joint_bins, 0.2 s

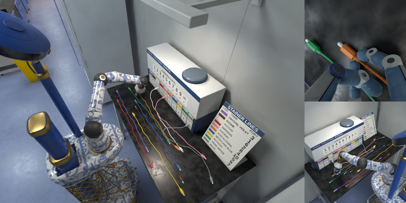R joints -64 60 -60 89 -92 -73 -112, 519 371 856, -1 50 -86, 3 -86 -50, 19, tips 0 28 101, 11 6 146, -11 5 146. Torso joints 481. Base. Camera 114 -739 1892, 31 64 -70, 88 -47 -3

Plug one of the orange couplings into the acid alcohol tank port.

128 128 128 128 128 128 128 35 128 128 128 124 126 127 132 127 127 128 128 128 128
